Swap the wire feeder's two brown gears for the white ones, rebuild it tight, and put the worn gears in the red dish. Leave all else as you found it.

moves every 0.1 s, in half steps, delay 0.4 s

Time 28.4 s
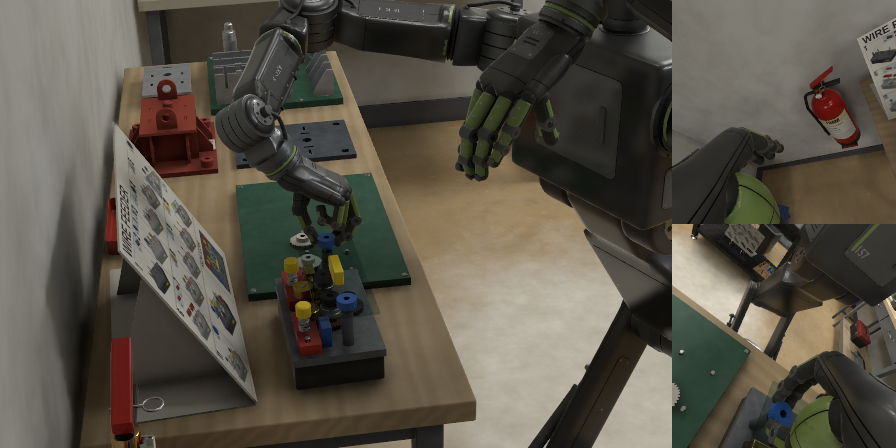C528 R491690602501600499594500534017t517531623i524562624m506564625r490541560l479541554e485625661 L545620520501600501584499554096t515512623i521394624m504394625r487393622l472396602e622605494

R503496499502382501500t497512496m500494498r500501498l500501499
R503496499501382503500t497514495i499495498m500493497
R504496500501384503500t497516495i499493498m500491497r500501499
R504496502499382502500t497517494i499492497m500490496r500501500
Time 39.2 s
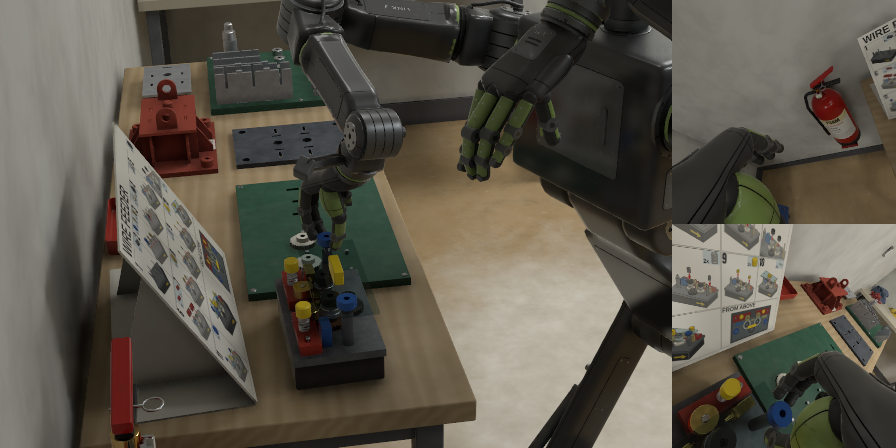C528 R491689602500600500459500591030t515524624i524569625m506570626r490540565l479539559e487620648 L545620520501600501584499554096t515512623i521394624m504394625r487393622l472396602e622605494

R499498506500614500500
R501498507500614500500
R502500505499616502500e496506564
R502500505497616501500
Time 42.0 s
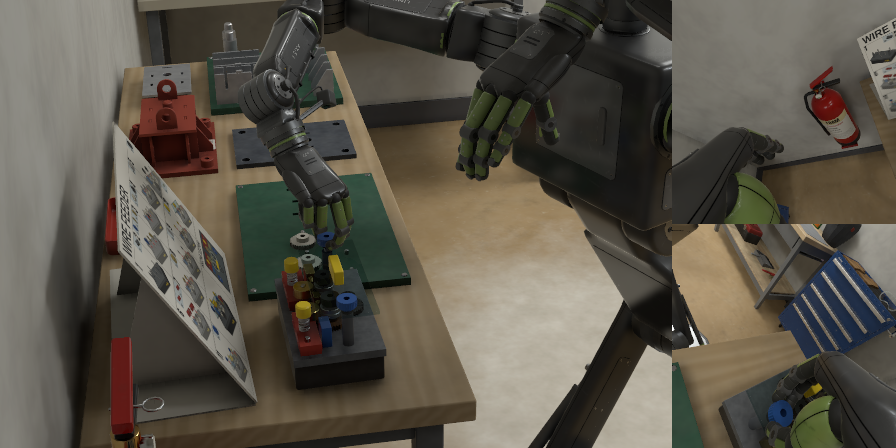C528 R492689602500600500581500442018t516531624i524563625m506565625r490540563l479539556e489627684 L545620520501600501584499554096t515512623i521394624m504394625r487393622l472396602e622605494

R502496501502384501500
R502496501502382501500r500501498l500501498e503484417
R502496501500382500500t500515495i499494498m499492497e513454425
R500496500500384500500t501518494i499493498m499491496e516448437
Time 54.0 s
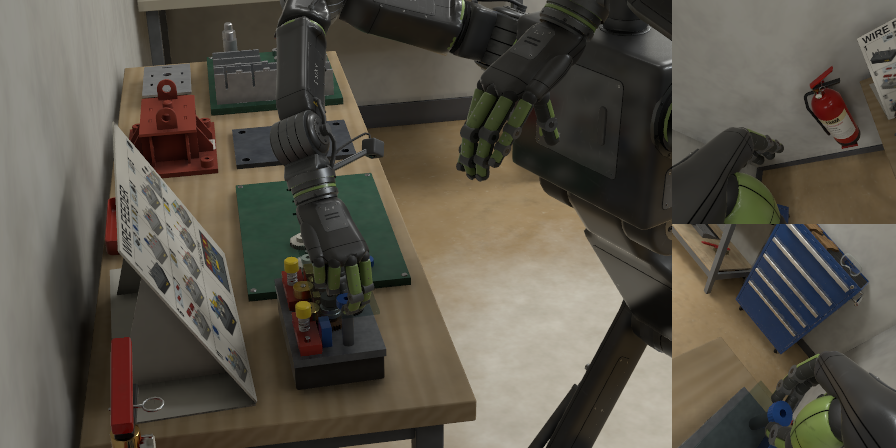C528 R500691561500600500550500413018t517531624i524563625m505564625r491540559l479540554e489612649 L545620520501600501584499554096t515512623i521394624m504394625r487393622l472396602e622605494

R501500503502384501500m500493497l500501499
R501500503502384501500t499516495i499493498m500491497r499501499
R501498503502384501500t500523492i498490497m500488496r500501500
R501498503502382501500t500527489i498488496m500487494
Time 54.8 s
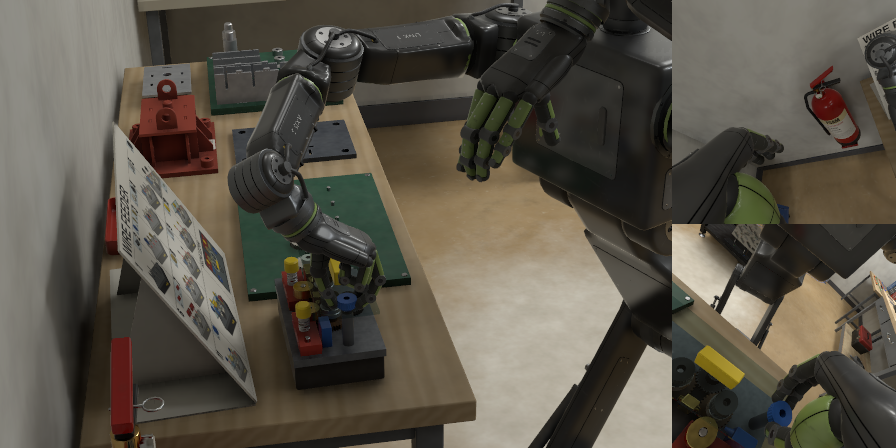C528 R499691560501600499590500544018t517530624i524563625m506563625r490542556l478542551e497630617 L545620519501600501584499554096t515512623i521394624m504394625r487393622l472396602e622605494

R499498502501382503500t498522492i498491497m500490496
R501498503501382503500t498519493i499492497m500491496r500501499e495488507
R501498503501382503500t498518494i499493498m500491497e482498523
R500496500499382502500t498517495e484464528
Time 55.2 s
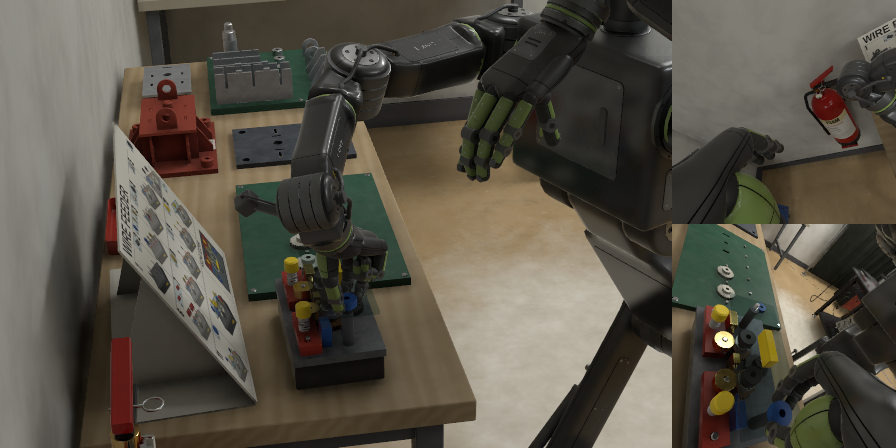C528 R499691560502600499524500597018t517531624i524563625m506563625r490543556l478542551e504630607 L545620520501600501584499554096t515512623i521394624m504394625r487393622l472396602e622605494

R500496500497382501500t498518494e487434536
R502498501499384502500m500490496
R501498503500384500500t500518494e469470561
R501498503500382500500
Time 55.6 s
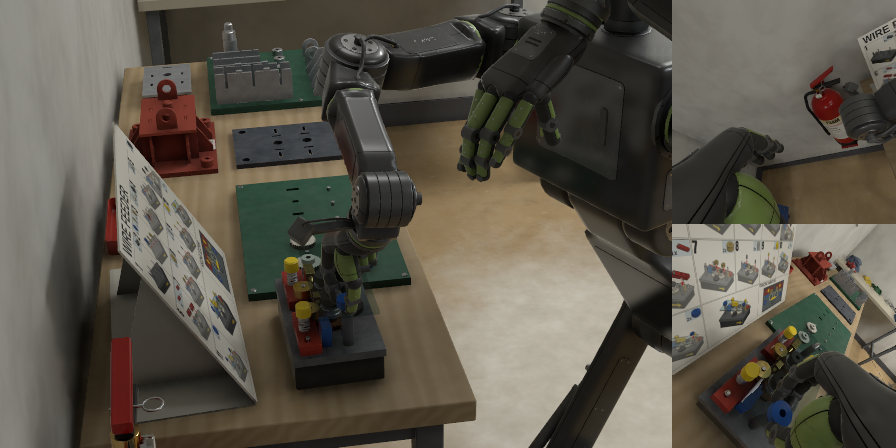C528 R499691560501600500441501581018t516531624i524563625m506564625r490543556l478542551e501625611 L545620520501600501584499554096t515512623i521394624m504394625r487393622l472396602e622605494

R501498503500382500500t500517495i498494498
R503498503500384500500
R503498503500384500500
R503500503500386500500
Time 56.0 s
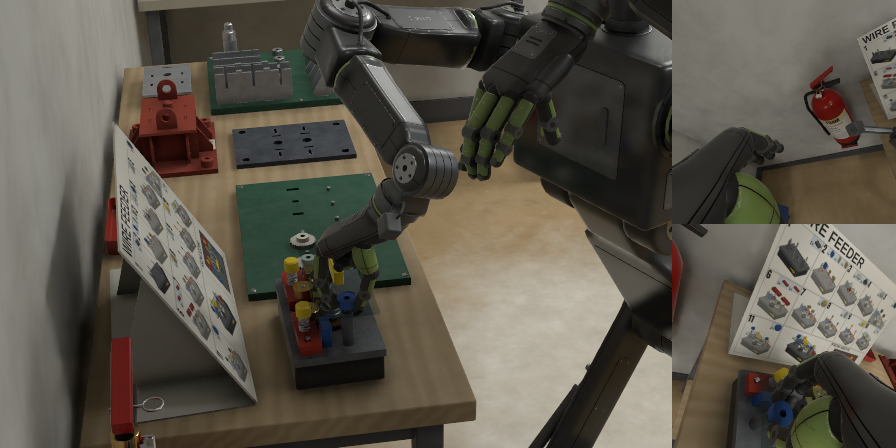C528 R500691560501600501400501508018t515530624i524563625m506564625r490543556l478542551e495616624 L545620520501600501584499554096t515512623i521394624m504394625r487393622l472396602e622605494

R502498505498398499500t501519494
R502498505499412497500
R501500503501424498500
R501500503500456500500
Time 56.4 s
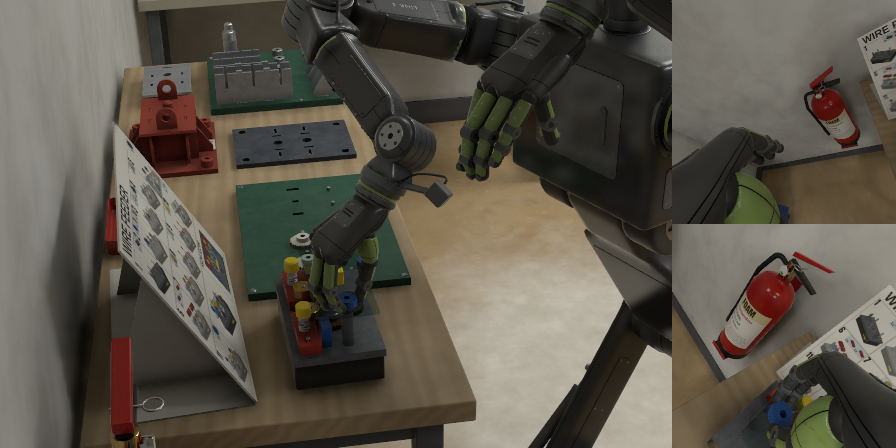C528 R500691560500600501429501429019t515530624i524563625m506564625r490543556l478542551e489615644 L545620520501600501584499554096t515512623i521394624m504394625r487393622l472396602e622605494

hold
Rt500516495m500491496
Rt500513496i499495499m500492497
Rt500510497i499496499m500494498
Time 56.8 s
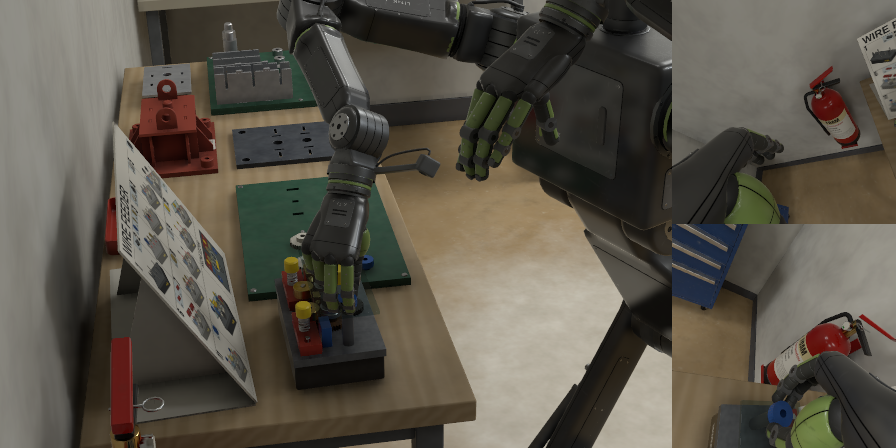C528 R500691561500600501474501403019t515531624i524564625m506564625r490543556l478542551e487616654 L545620520501600501584499554096t515512623i521394624m504394625r487393622l472396602e622605494

R502498501500508500500t500503500i500499500m500498500
R502498501500524500500t500499500i500501500m500501500
R502500501500558500500t500497500i500503500m500503500e497518477
R502500501500590500500t500496500i500505500m500505500
R501498498500606500500
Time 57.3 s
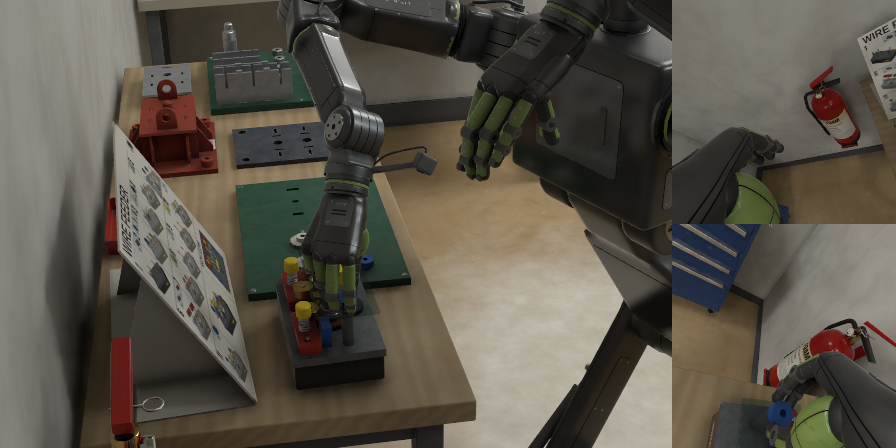C528 R500691561501600501474501404019t515530624i524564625m506564625r490543556l478542551e487616654 L545620520501600501584499554096t515512623i521394624m504394625r487393622l472396602e622605494

R502496496499614502500t500497500i500501500r500499501l500499501
R501496498499616502500i500501500r500499502
R500496500499616502500r500498506l501498505
R499496502502616501500r500499504l501499504e541504406
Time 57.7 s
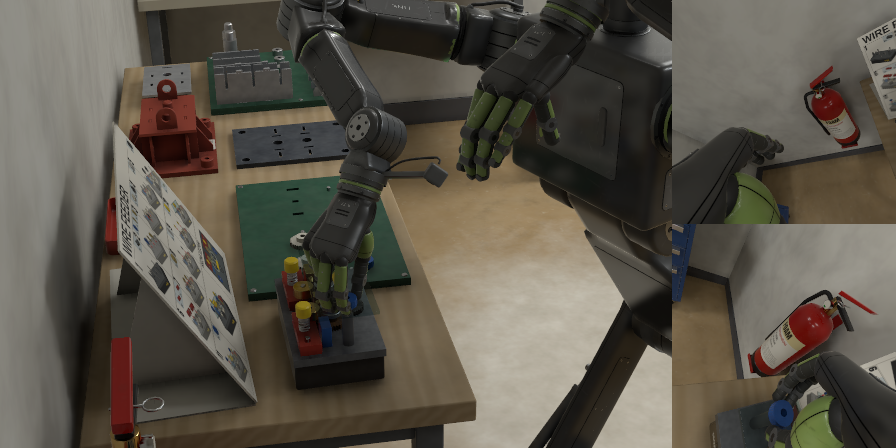C528 R500691560501600501432502427027t515526625i524568625m506569626r490543556l478542551e488618644 L545620520501600501584499554096t515512623i521394624m504394625r487393622l472396602e622605494

R498498504502616501500r500499507l501498504
R498496504502616501500r500499505l501499503e543508427
R498498504500618500500
R498496504500616500500l500500502e524550456
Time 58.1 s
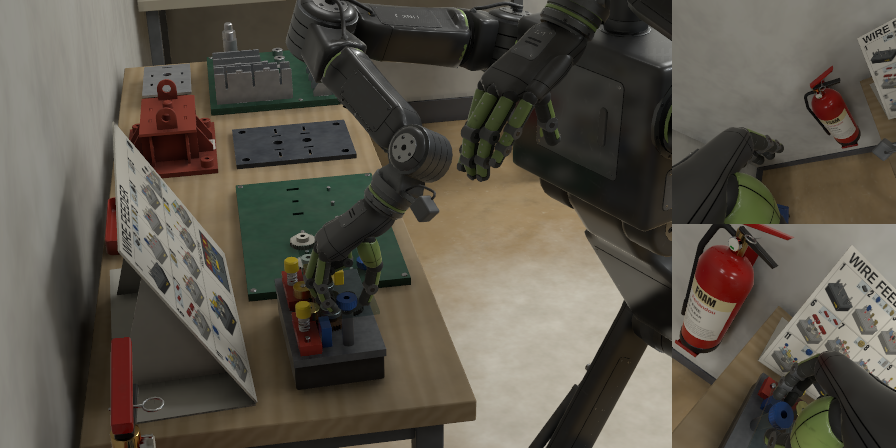C528 R500691560501600500400501503031t515524625i524569625m506570626r490541560l478540554e495620624 L545620519501600501584499554096t515512623i521394624m504394625r487393622l472396602e622605494

R499500506500614500500r500500501e520546463
R499500508500614500500l500500501e522520470
R499496506500616500500l500500501e518508477
R500498504500614500500
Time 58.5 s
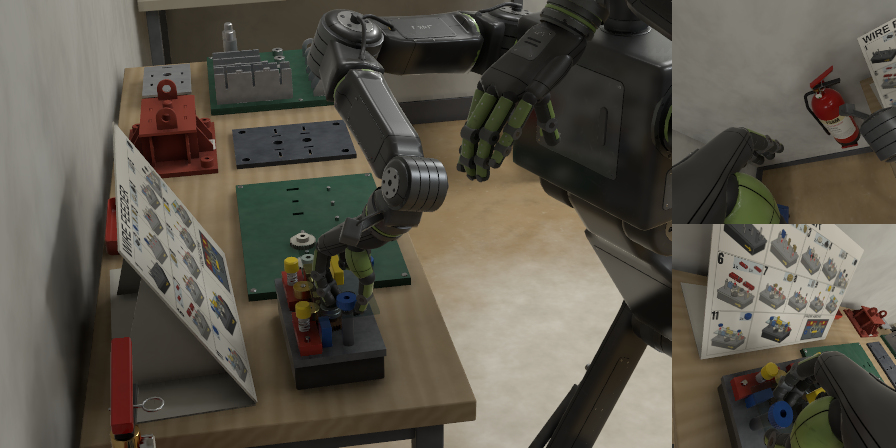C528 R499690559501600500438501578031t515524624i524569625m506570626r490540565l479539558e502625611 L545620520501600501584499554096t515512623i521394624m504394625r487393622l472396602e622605494

R500498504499614502500
R501500507497614501500
R501500507498614499500
R501498507498616499500
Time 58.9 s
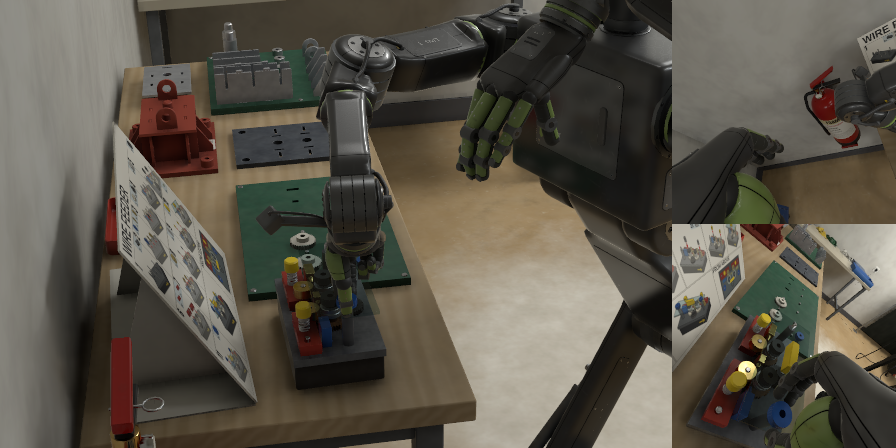C528 R499690560501600500518500598031t515524625i524569625m506570626r490540566l479539559e504629607 L545620520501600501584499554096t515512623i521394624m504394625r487393622l472396602e622605494

R501498507500616500500
R502498505498616499500
R503498503497614501500e458482608
R503496503497614501500
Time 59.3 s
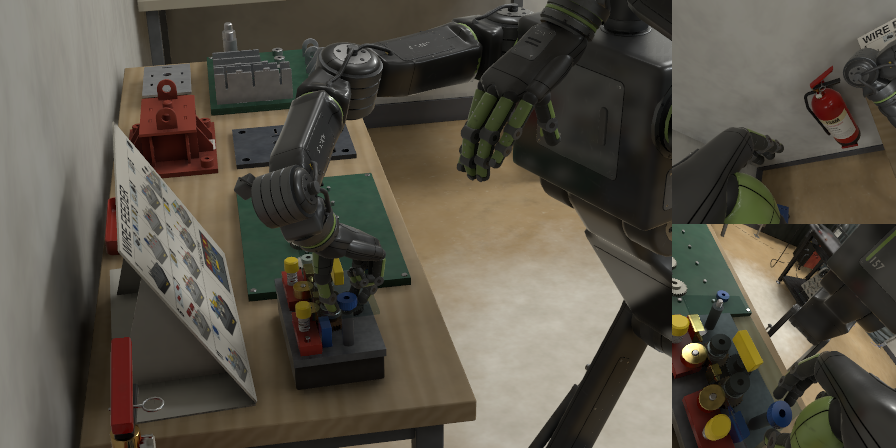C528 R499691560500600500586500551031t515524625i524569625m506570626r490540566l479539559e496632618 L545620520501600501584499554096t515512623i521394624m504394625r487393622l472396602e622605494

R503496503497616501500
R503496503497610501500
R504496502497602501500
R506496502496574500500
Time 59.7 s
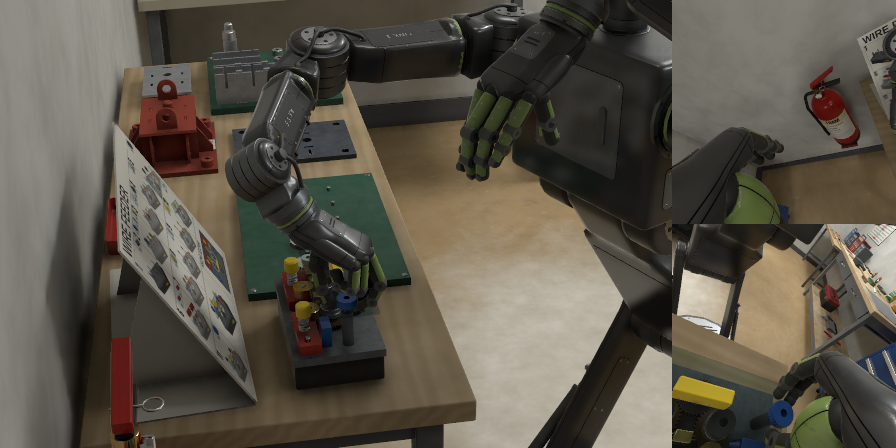C528 R499690561500600501595501469031t515524625i524569625m506570626r490540566l479539559e487629640 L545620520501600501584499554096t515512623i521394624m504394625r487393622l472396602e622605494

R506496502496536500500
hold
hold
hold
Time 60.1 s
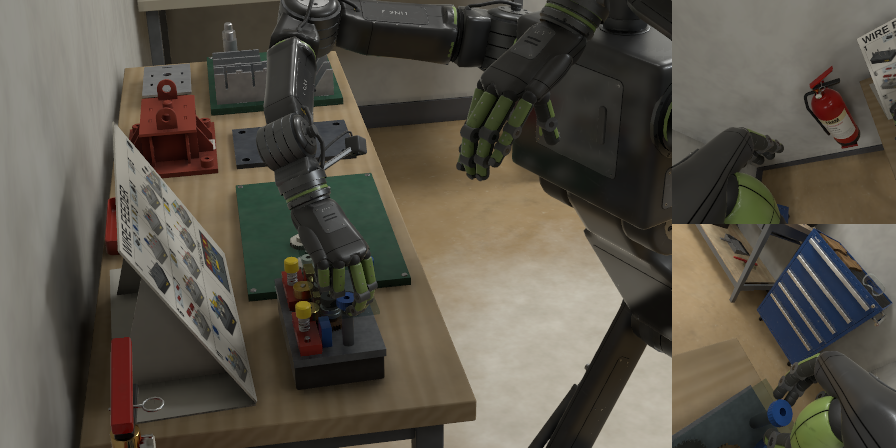C528 R500690561501600501545501411031t515524625i524569625m506570626r490540566l479539559e487617653 L545620520501600501584499554096t515512623i521394624m504394625r487393622l472396602e622605494

hold
R503498503500496500500t500506500i500496500m500494500
R504498502500492500500
R501498503500482500500i500496500
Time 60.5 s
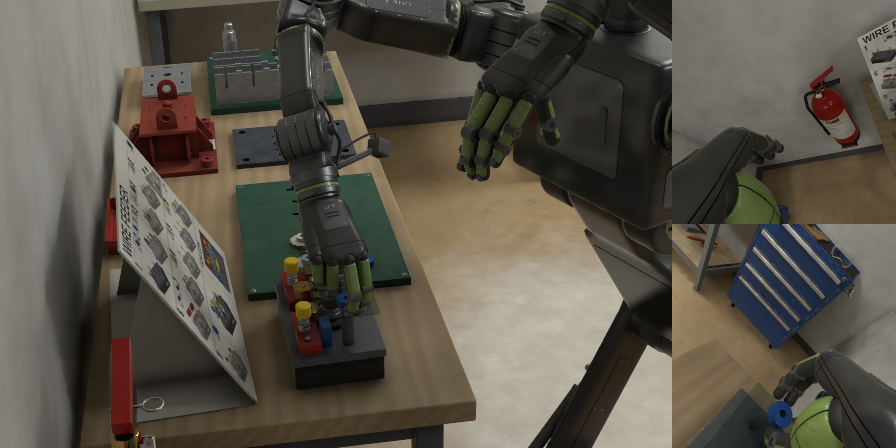C528 R500690561501600500538500407031t515524625i524569625m506570626r490540566l479539559e487616653 L545620520501600501584499554096t515512623i521394624m504394625r487393622l472396602e622605494

R501498503500468500500t501505499m500497499
R501498503500450500500t502517494i499494498m500492496r500500498l500501498
R501500503500432500500t503526490i498489496m500487494r500500497l501500497
R501498503500410500500t501522492i498491497m500489495l501501497
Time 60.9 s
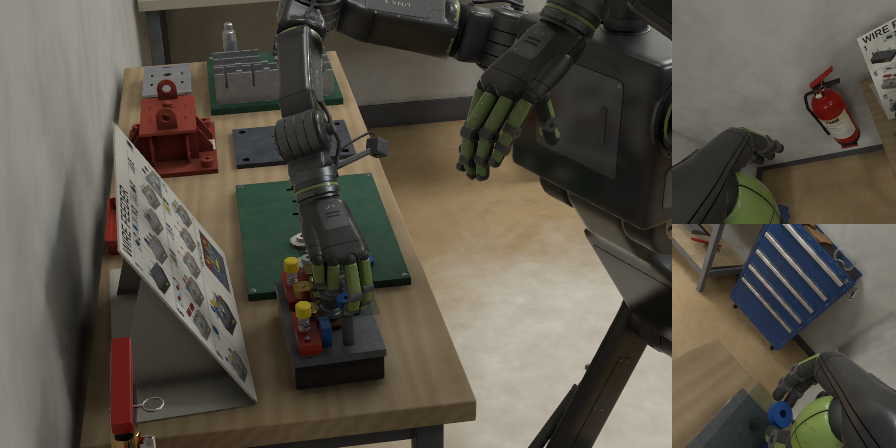C528 R500690561500600500542500409023t515528625i524566625m506566626r490540566l479539559e487618653 L545620520501600501584499554096t515512623i521394624m504394625r487393622l472396602e622605494

R501498503502392501500t500519494m500489496r500500497l501501497
R501498503502382501500t500520493i499491497m500488495r500500497
R501496503500382500500t501522492i499490497m500487495l500500498
R501496503500382500500t500521492i499491497m500488495r500500497l500500498
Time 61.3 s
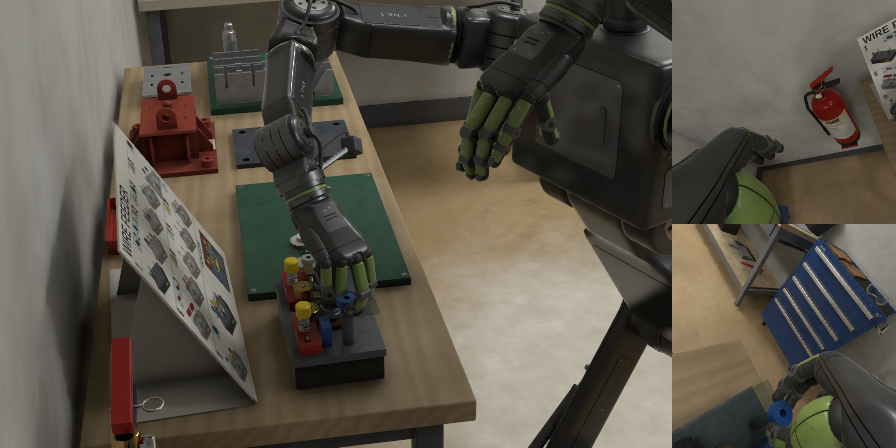C528 R500690561500600500575500434018t516531624i524564624m506565625r490540564l479539557e486628645 L545620520501600501584499554096t515512623i521394624m504394625r487393622l472396602e622605494

R501496503502382501500t500520493i498492498l500500498
R501496503501382503500t500519494i498493498m499489496r500501497l500501498
R501496503501382503500t500518494m499490496
R501496503501382503500t499517494i499494498r499501498l500501499e544474449
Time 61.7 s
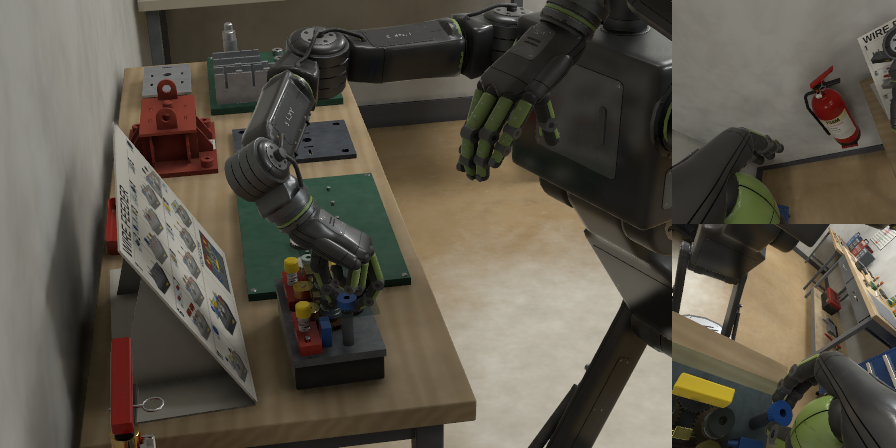C528 R499690560501600499599499513018t516531624i524563624m506564625r491540561l479540554e493633623 L545620519501600501584499554096t515512623i521394624m504394625r487393622l472396602e622605494

R501496503501382503500t498516495m500492497l500501499
R501496503501382503500t498515495i499494499r499501499e511478490
R501496503501382503500e493490510
R501496503499382502500t497515495r500501499e480494526
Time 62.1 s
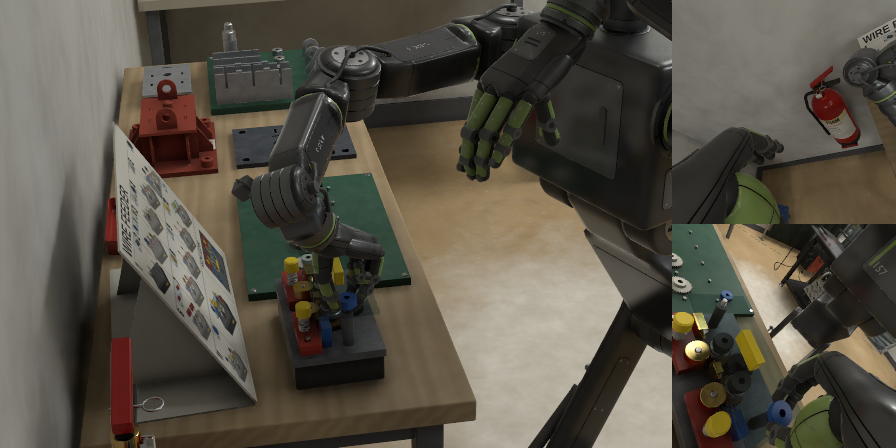C528 R499690560502600499554500584018t517531624i524564625m505564625r491541558l479541552e503631608 L545620520501600501584499554096t515512623i521394624m504394625r487393622l472396602e622605494

R502494501498382504500e485458530
R502496501498382504500t497513496i499495498m501493497r500501499e489432535
R501496503499382502500t498512496
R501496503500382500500t498511497e469468563
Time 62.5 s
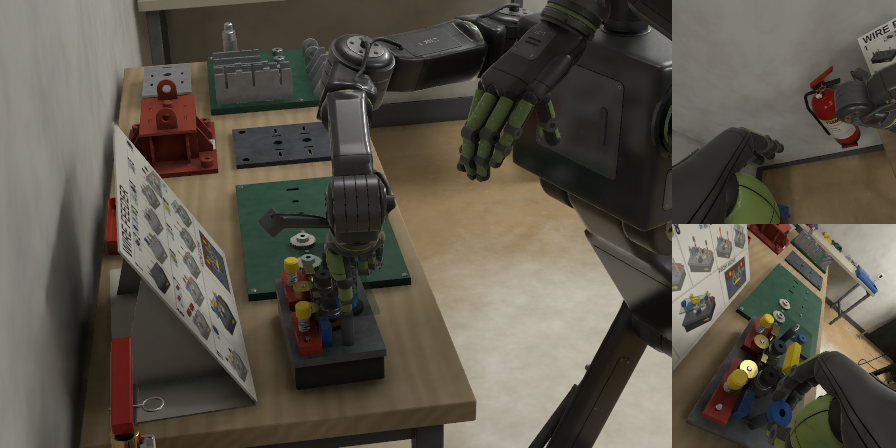C528 R499690560502600500471500596018t517531624i524564625m505564625r490542557l478542551e502627610 L545620520501600501584499554096t515512623i521394624m504394625r487393622l472396602e622605494

R501496503500384500500t499512497
R501496503500384500500t499515495i499494498m500490496
R503496503500382500500t500517495
R503496503500382500500i499495499
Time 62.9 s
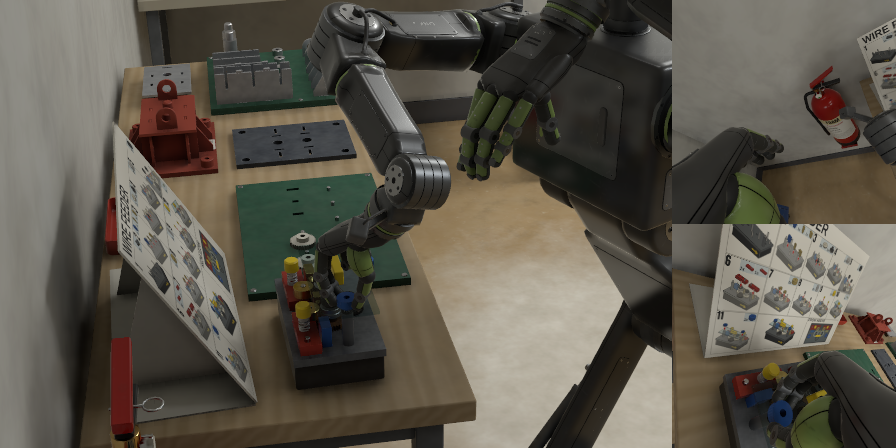C528 R499691560501600500408501539019t515531624i524564625m506565626r490543556l478542551e498616620 L546620520501600501584499554096t515512623i521394624m504394625r487393622l472396602e622605494

R502496505500384500500t501516495
R500496504498398499500
R500498504498412499500
R501498503498426499500t500514496m500491497
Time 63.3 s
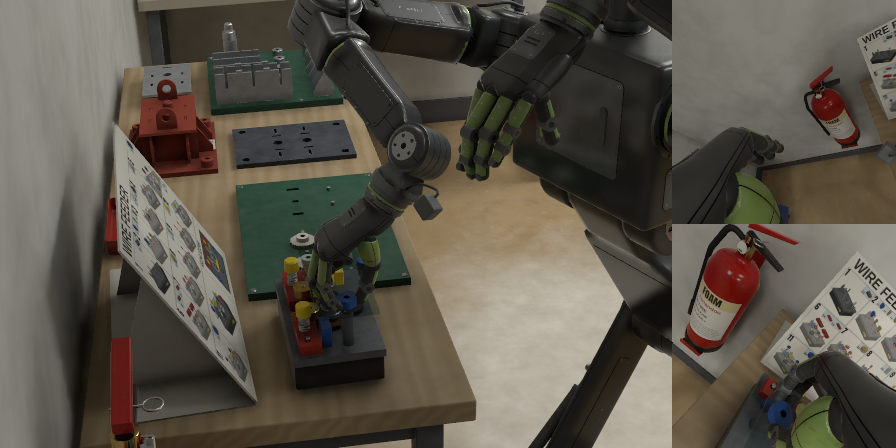C528 R500691560501600501410501456019t514531624i524563624m506565625r490543556l478542551e490614639 L545620520501600501584499554096t515512623i521394624m504394625r487393622l472396602e622605494

R501498503500456500500t500513496i499496499
Rm500492497
Rt499508498i500498500m500494498
Rt499507498
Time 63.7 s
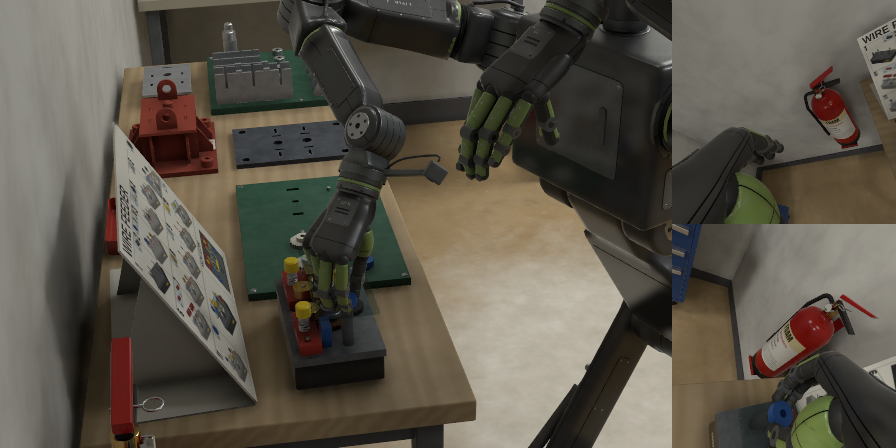C528 R500690561500600501463501407019t514531624i524564625m506565625r490543556l478542551e487616653 L545620520501600501584499554096t515512623i521394624m504394625r487393622l472396602e622605494

R502498501498502499500t499505499i500499500m500496499
R502498501500508500500t500502500m500499500
R502498501500524500500t500499500i500501500m500501500
R502498501500558500500t500497500i500504500m500503500e498514475
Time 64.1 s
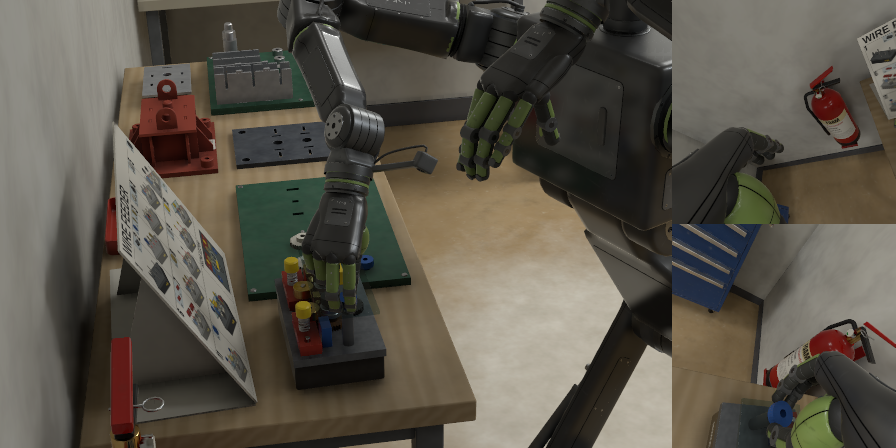C528 R500690561500600501475501403020t514530624i524564625m506565626r490543556l478542551e487616654 L545620520501600501584499554096t515512623i521394624m504394625r487393622l472396602e622605494

R502498501500588500500t501496500i500505500m500505500
R500498500500606500500
R501498498500614500500r500498502l500499501
R501498498500618500500m500500499r500498506l500499503
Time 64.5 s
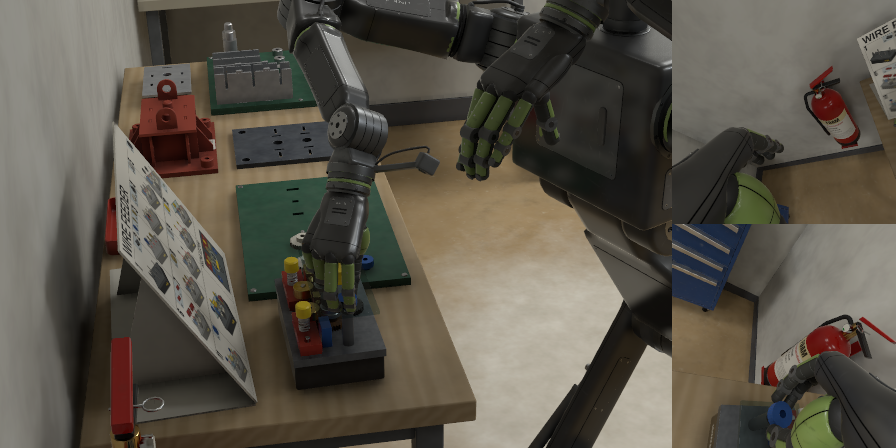C528 R500690560501600501462501408023t514528625i524565625m506566626r490543556l478542551e487617652 L545620520501600501584499554096t515512623i521394624m504394625r487393622l472396602e622605494

R500498500501616503500t500499500r500500505l500499503
R499498502502616501500r500499503l501498506e541506405
R498498504502616501500r500500502l500499503
R498498506502616501500r500500502l500500503e543508425
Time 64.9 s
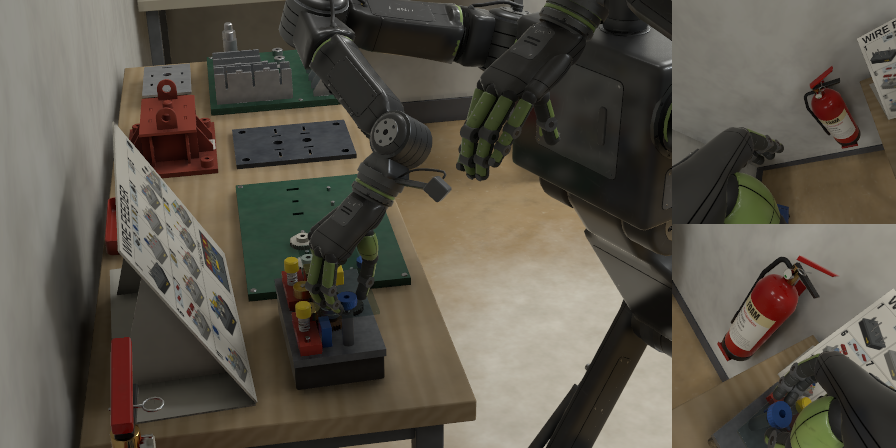C528 R500690560502600500408502461030t515525625i524569625m506571626r490541557l478541552e491618633 L545620520501600501584499554096t515512623i521394624m504394625r487393622l472396602e622605494

R500498504500616500500r500500502l500500502
R500496504500616500500i499501500r500500502e523554453
R499500506500616500500r500500502e519552462
R499502508500614500500r500500502l501500501e521526468
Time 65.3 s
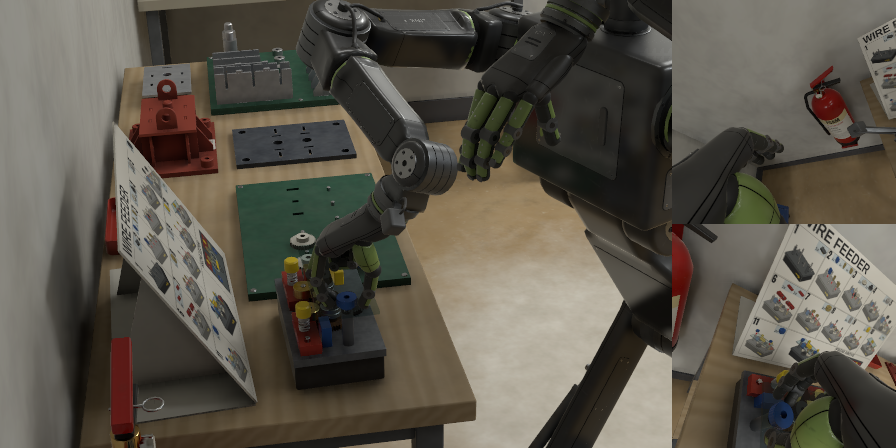C528 R499690560501600500411501545031t514524625i524569625m506570625r490541562l478539557e499620616 L545620520501600501584499554096t515512623i521394624m504394625r487393622l472396602e622605494

R499498506500614500500e519506476
R502498505500616500500r500499501
R500496504497614501500
R499500506498614499500
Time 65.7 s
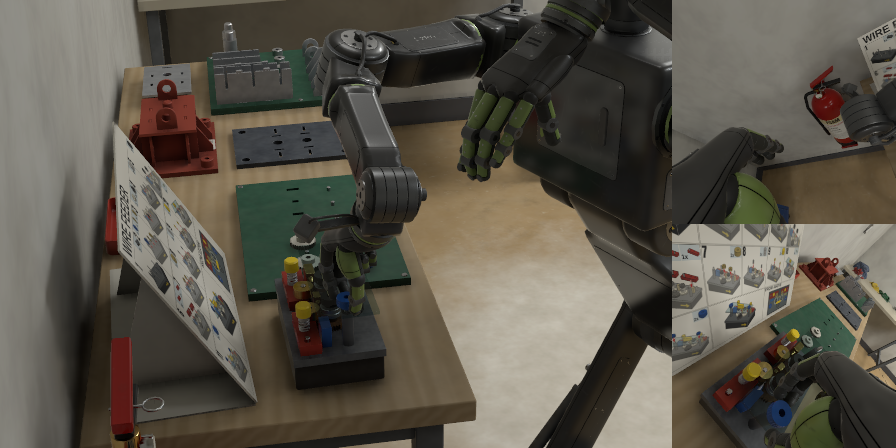C528 R499690560501600500476501597031t514524625i523570625m506570625r490541565l478539559e504628608 L545620520501600501584499554096t515512623i521394624m504394625r487393622l472396602e622605494

R499500508500614500500
R501500507500614500500
R502498505498616499500
R504498506497616501500
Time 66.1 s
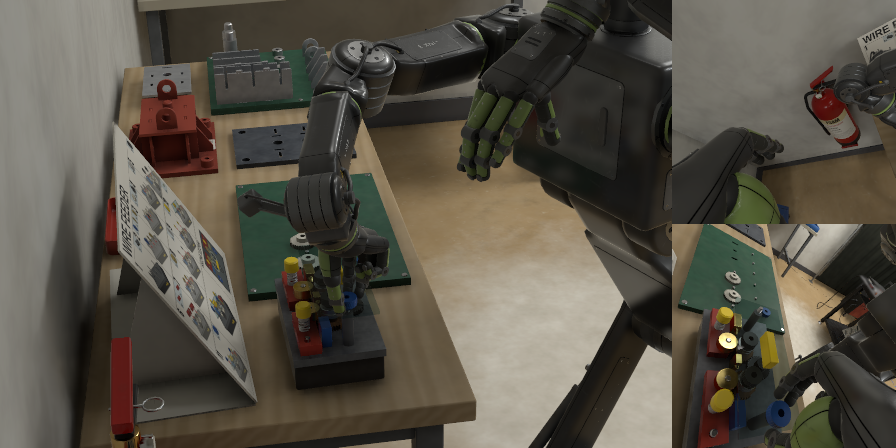C528 R499690560500600500557500582031t514524625i523570625m506570625r490540566l479539559e501631610 L545620520501600501584499554096t515512623i521394624m504394625r487393622l472396602e622605494

R504498506497616501500
R503496503497616501500e468472610
R503496503497614501500
R504496502496610500500
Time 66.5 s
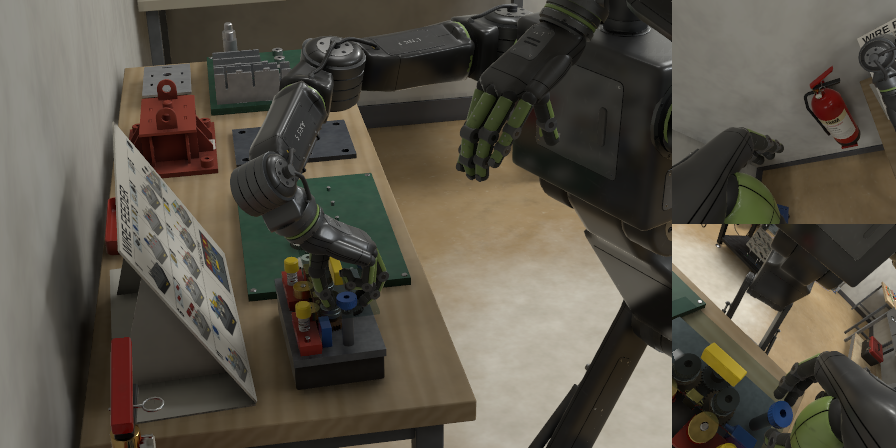C528 R499690561500600501599500511031t514524625i523570625m506570625r490540566l479539559e491632628 L545620520501600501584499554096t515512623i521394624m504394625r487393622l472396602e622605494

R504498502496602500500
R504496502496576500500
R506496502496536500500
hold
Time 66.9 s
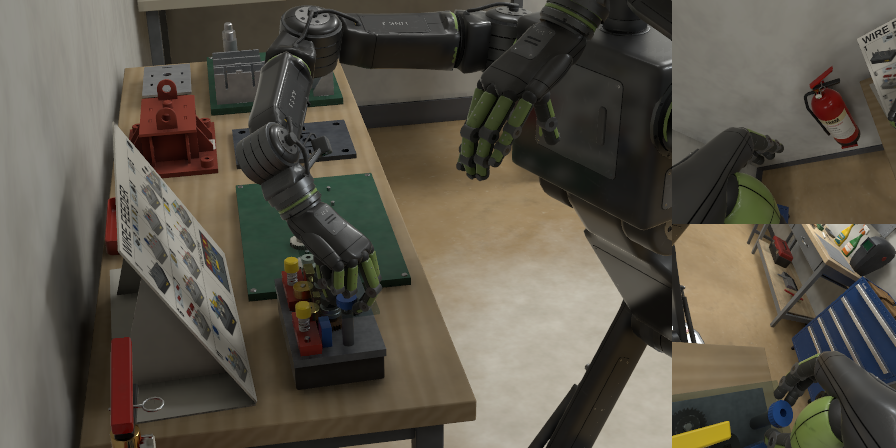C528 R500690561500600502574501432031t514524625i523570625m506570625r490540566l479539559e486624649 L545620520501600501584499554096t515512623i521394624m504394625r487393622l472396602e622605494

R501498503
hold
hold
R503498503500494500500t501506500i500495500m500496500
